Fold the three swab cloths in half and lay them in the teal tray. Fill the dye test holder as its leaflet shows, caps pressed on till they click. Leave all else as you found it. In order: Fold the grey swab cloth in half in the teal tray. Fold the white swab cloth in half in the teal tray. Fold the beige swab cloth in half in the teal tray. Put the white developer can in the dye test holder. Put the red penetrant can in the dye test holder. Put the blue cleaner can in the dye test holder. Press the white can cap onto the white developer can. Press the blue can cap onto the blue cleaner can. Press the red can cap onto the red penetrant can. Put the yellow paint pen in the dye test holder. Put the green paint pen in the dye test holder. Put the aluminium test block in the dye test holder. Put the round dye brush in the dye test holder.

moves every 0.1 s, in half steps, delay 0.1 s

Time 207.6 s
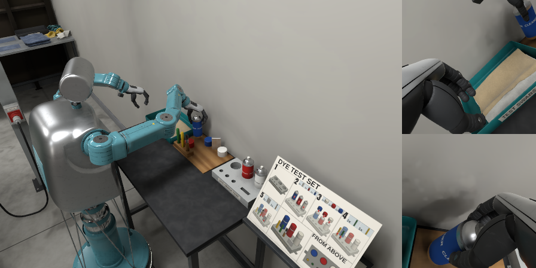C535 R489726604500600500600500506044t516516624i521575625m504575625e458682529 L411712630512599507415514449033t515477624i521429625m504429625e321681649

R504472472
R505480460
R508486448498498500500e538498449
R509492443498496500500e540498441
R512494439
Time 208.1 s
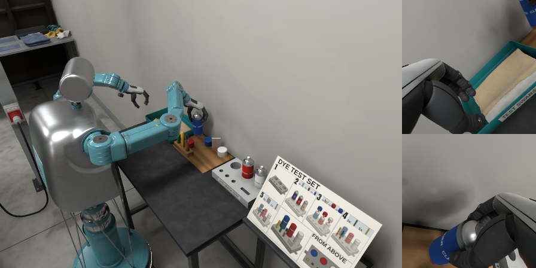C535 R491720594501600500600499507044t516516624i521575625m504575625e466681518 L411712630512599507415514449033t515477624i521429625m504429625e320681649

R512494437500498502500t500527494
R520494439500496502500
R528496439
R534498440500496500500
R538498441500496500500
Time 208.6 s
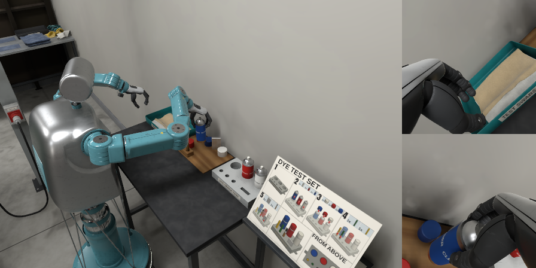C535 R496719578500600500599500510044t515516624i521575625m504575625e474683501 L411712630512599507415514449033t515477624i521429625m504429625e320681649

R540498441498496502500e517496436
R539498443500496502500e514494440
R541498444500496500500e511498441
R543500446e507500442
R548500449500498500500e505498452
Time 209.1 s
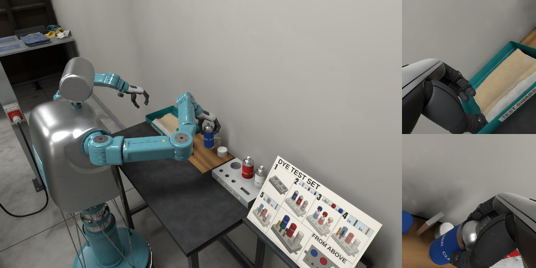C535 R507719562500600500599500514044t515516624i521575625m504575625e477682485 L411712630512599507415514449033t515477624i521429625m504429625e321681649

R550498452500498500500
R549500454500498500500
R549500456500496500500
R547500457
R547500457
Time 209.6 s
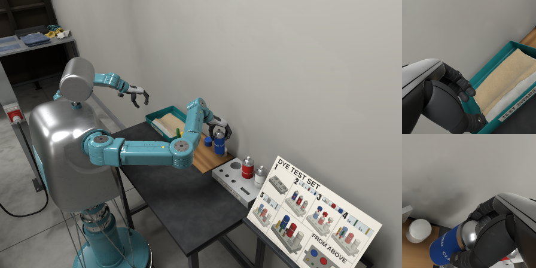C535 R520719549500600500599500517044t515516624i521575625m504575625e478682474 L411712630512599507415514449033t515477624i521429625m504429625e321681649

R544500459500498498500
R541498462
R539498464500498500500t502527494i500483497
R536500467
R531504472e499496487
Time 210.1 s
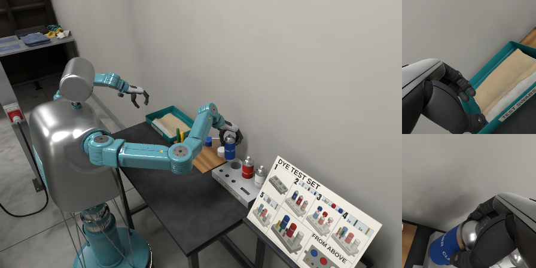C535 R531719539500600500598500519044t515516624i521575625m504575625e477683468 L411712630512599507415514449033t515477624i521429625m504429625e321681649

R526508477500498498500e499496487
R518514484
R508520492500500500500
R503514497
hold
